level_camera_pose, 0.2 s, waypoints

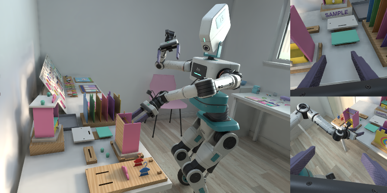R 169 127 1356, -8 64 -76, -86 35 38, 128. L -46 474 1020, -75 58 -34, -41 0 91, 68. Base. Camera 1305, 3 29 96, 100 -9 0
R542532589492564424414535538128 L488619505425558466459500591068 B500500500

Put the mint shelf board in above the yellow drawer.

L476620506425558466459500591108
